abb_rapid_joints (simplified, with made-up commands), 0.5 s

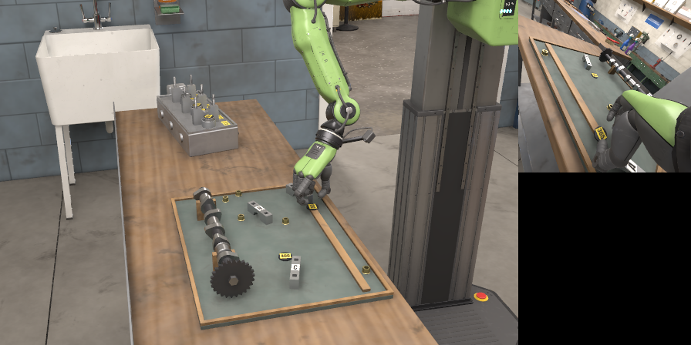R joints -65 91 109 -52 139, 278 -533 889, 3 -5 -100, 56 -83 6, 23, tips 16 20 106, 16 74 107, 6 43 74, -10 40 66. Torso joints 812. Base. Camera 1485 -876 1562, -89 16 -43, 18 98 -1
MoveAbsJ [-65.4,90.9,109.2,-51.9,139.2], v10, fine, tool0;
g_MoveTo 23.1;
Set_thumb [16.3,20.3,106.4];
Set_index [16.5,73.6,107.3];
Set_middle [6.3,43.2,74.2];
Set_ring [-9.7,40.3,65.8];
Set_torso [811.9];
Set_base [0.0,0.0,0.0];

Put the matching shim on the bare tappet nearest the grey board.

MoveAbsJ [-58.5,81.8,104.0,-40.7,121.8], v100, fine, tool0;
g_MoveTo 23.2;
Set_thumb [16.2,20.9,106.6];
Set_index [16.3,73.6,107.2];
Set_middle [6.3,43.2,74.3];
Set_ring [-9.7,40.4,65.3];
Set_base [-0.1,0.0,0.0];
